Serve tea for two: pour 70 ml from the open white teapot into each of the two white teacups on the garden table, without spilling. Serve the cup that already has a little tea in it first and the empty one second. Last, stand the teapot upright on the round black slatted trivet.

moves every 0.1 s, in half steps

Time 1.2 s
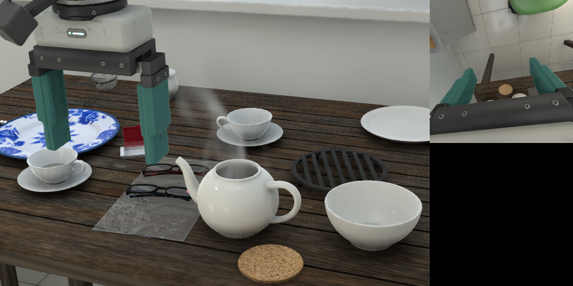C524 R472565401500600500407500537094e467514483

R500500500500500500460
R502502504500502500460
R507504513498506500460
R514510527496514502460
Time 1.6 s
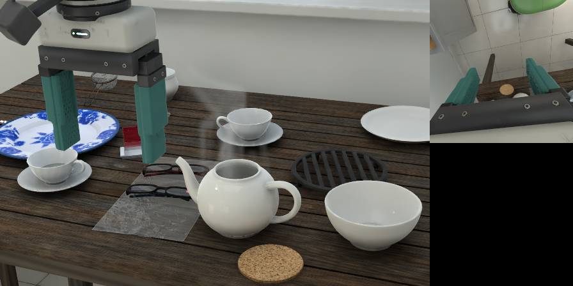C524 R473566403500600499408500540078e467515485

R522516544494522503460
R529522559493528505500
R534528569491534505500
R537532574491536505500
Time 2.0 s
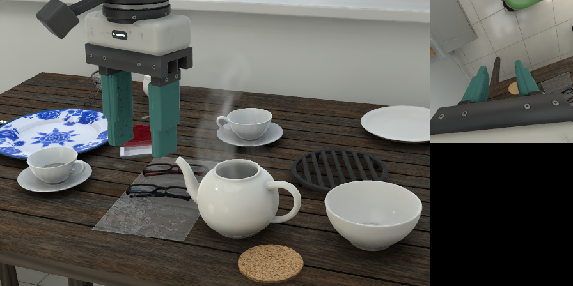C524 R479571416495600493419500559043e464525497

R539534578491536507500e470554560
R539536578493538507500e469550555
R537538580493538507500e472550544
R537538580493538509500e475546536
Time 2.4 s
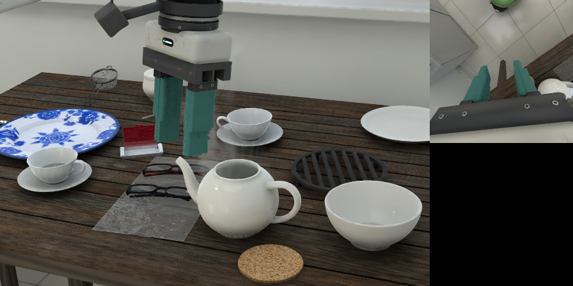C524 R487579434487599490439500579043e457537509

R537540580495536510500e473518532
R537542580495536510500e476504526
R539542580495538508500e484514517
R539544580495538510500e491506509
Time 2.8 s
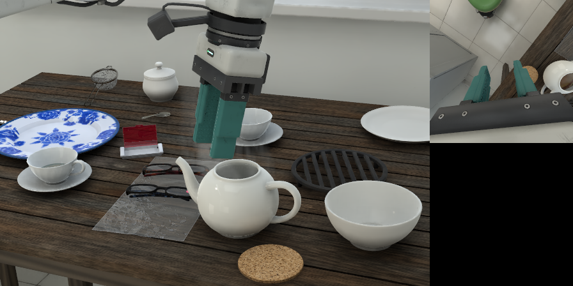C524 R494587449478597490459500591043e452541515

R537544580497538510500e498496502
R537544582499536510500e502502498
R537548580499536510500e507496493
R535548578499538510500e513496487
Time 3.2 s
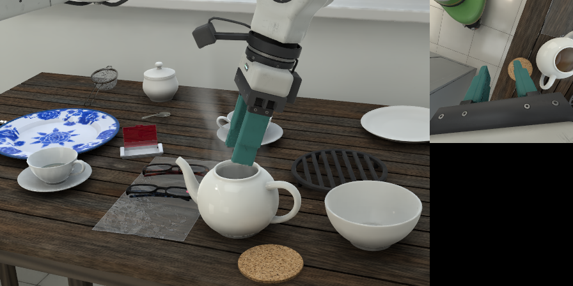C524 R503599469467594496489500599043e452541515

R535546578501538510500e518502482
R535548578501538510500
R537550578501538510500
R535548574503538510500
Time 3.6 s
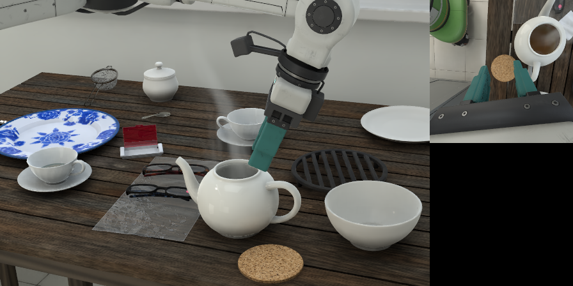C524 R511609486460591506517501599043e457544511

R536552572503538508500
R532546567505536509500e529518465
R529542561505532509500e525516464
R524532544504526504500e521510472
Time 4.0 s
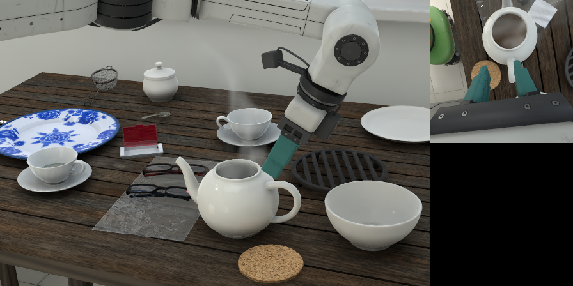C524 R517619500456588519540501592043e463549503

R516522528504516502500
R509510513502508500500
R504504502500504500500
hold
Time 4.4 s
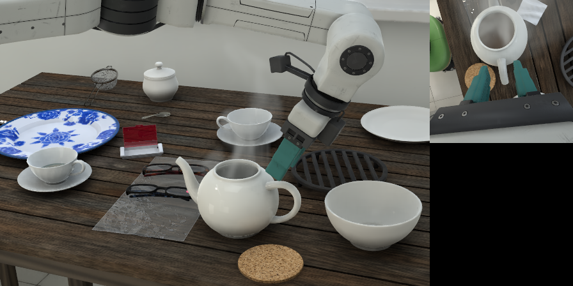C524 R519621502457588522545500589043e465550501

hold
R500500500
R500506500
R502514498
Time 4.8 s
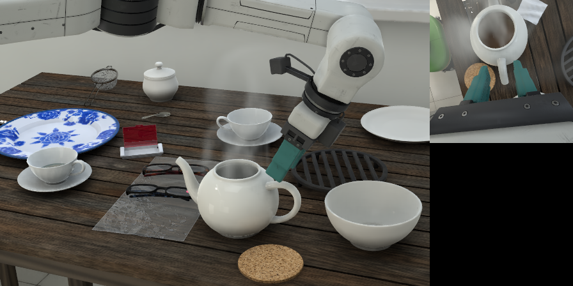C524 R519622502457588522545500589043e465550500

R507528495
R511540495
R509554495
R502562498
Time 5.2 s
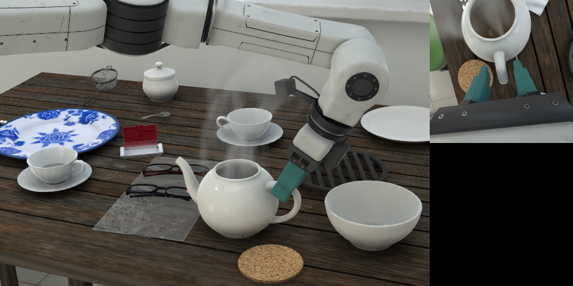C524 R520632502457587522545500589043e467556496

R496560502502502500500
R494548503
R494532503
R496520502
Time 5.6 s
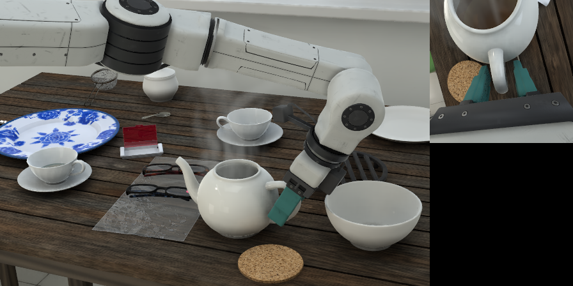C524 R519641502457587523546500589043e467563494

hold
hold
R500500500500500500460
R500500500500500500460
R500500500500500500460
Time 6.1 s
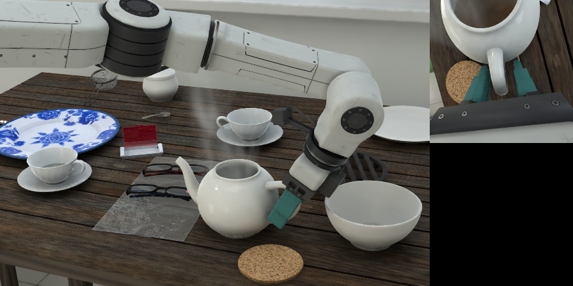C524 R519642502457587523546500589043e467563494

R500498500
hold
R500498500500500500466
hold
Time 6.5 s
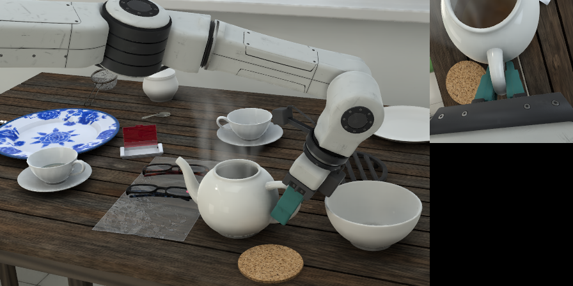C524 R519642502457587523546500589019e467563494

hold
hold
R498492500
R498482500502500502500
R498466500
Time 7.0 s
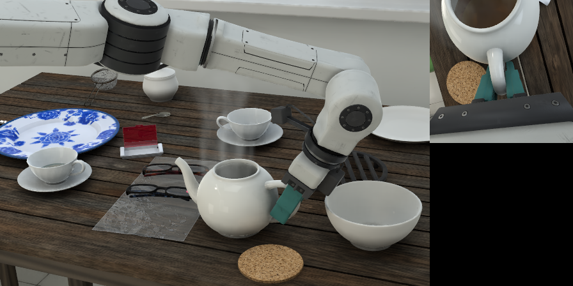C524 R519641502457587523546500589020e466562495

R500456498503500506500
R498448502
R500446498503500508500e511468489
R498454500
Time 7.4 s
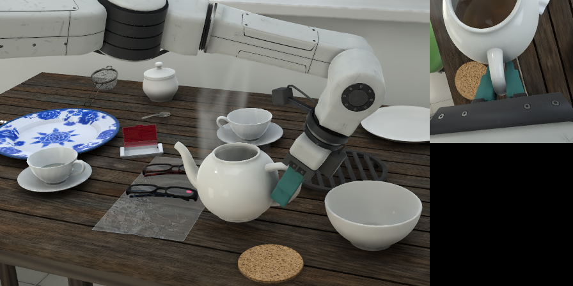C524 R519632502456587522546500589019e466557497

R498468500
R498484500503500506500
R498490500505500509500
hold
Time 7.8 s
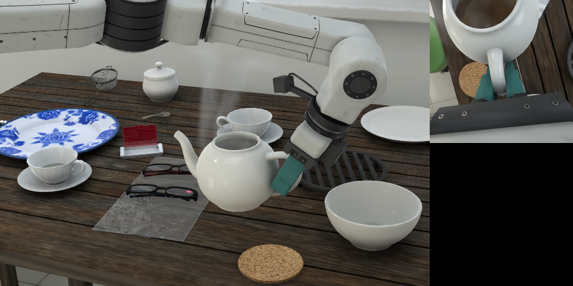C524 R519629502456587523546500589019e466555497

R498492500505500509500
hold
hold
hold
